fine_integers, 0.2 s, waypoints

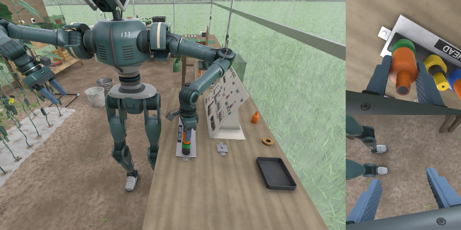R 381 -173 303, -6 43 -90, 99 16 1, 66. L 366 361 109, 0 0 -100, -96 -27 0, 34. Base. Camera 991 353 648, -82 -7 -56, -8 100 -1
38115,-17334,30330,-17988,-21159,-4128,6556,36650,36144,10905,-25049,18957,62,3437,0,0,0

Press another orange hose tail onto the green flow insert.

38119,-17360,30344,-18001,-21149,-4144,6556,36729,36086,9805,-25016,18990,39,2378,-2,-1,0
